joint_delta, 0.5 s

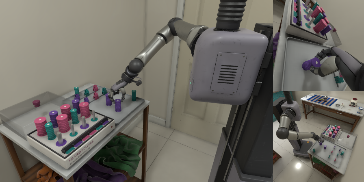R joints 116 68 31 120 43 27 -123, 445 -203 65, -1 0 -100, 92 38 -1, 27, tips 13 21 104, 20 60 105, 5 60 105, -8 34 53. Torso joints 810. Base. Camera 201 563 521, 17 -88 -45, -98 -19 1

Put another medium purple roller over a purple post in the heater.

R598506466532595530438485t501515495i499490498m500491498r500500497 B500500500
